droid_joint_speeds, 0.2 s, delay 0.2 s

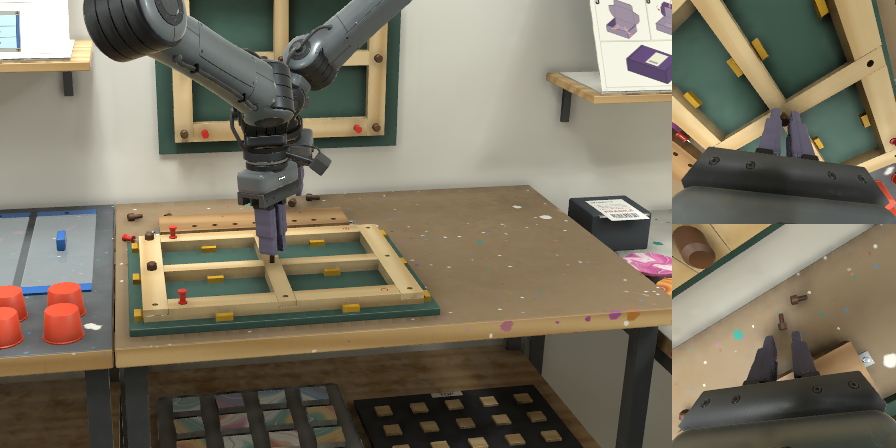R joints 28 29 -91 76 -14 -62 -44, 365 -194 50, 35 -26 -90, -60 -80 0, 23. L joints -26 1 -53 83 35 -62 49, 77 -24 60, -6 -4 -100, -50 86 0, 13. Torso joints 786. Base. Camera -1243 595 608, 83 -46 -33, -48 -88 2

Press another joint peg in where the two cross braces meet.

[0.00, 0.00, 0.00, 0.00, 0.00, 0.00, 0.00, 0.75, 0.00, 0.00, 0.00, 0.00, 0.00, 0.00, 0.00, 1.00, 0.000, 0.000, 0.000, 0.00]
